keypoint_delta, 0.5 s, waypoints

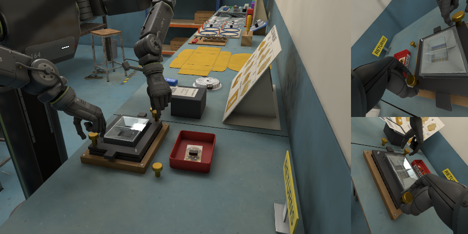R -227 396 640, -1 100 0, 98 1 21, 21, tips 12 16 104, 13 63 106, 5 37 62, -8 34 54, -18 32 48. L -63 396 774, -1 100 2, -38 -2 92, 21, tips 12 -16 105, 13 -63 105, 5 -37 62, -8 -34 52, -19 -33 47. Base. Camera 473, 0 47 88, 100 1 0

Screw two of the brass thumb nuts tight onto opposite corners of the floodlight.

R501499499520501473488501522t500499500m500500500r499500501l500500502 L502499501475500476526499514t500501500i500500500m500499500r500500502l500500502 B500500500
